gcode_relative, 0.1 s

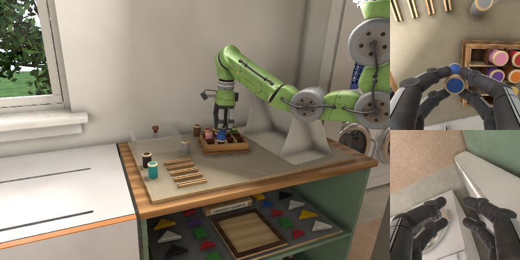R 709 -52 81, 22 20 -96, -27 95 14, 24, tips 18 -20 147, 18 20 147, -18 20 147, -18 -20 147. L 223 604 138, 0 4 -100, 90 43 2, 10, tips 18 13 146, 18 -13 147, -18 -14 146, -18 13 147. Base. Camera -746 435 494, 90 26 -35, 28 -96 1

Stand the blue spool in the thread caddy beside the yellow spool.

T1 G91 G1 X0.0 Y0.0 Z0.0 A0.0 B0.0 C0.0 S23.4
T2 G91 G1 X22.3 Y-2.0 Z2.4 A-0.9 B-0.1 C0.0 S0.0
